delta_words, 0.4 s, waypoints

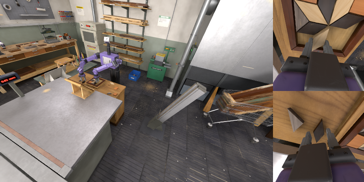R -866 1072 1495, 0 100 0, 99 0 16, 50. L -601 1051 1458, 0 100 0, 39 0 92, 37. Base. Camera 1115, 6 64 77, 100 -10 0

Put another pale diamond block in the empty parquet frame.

R down 20 tipaway 0 L down 18 near 1 tipaway 0 close 9 B500500500
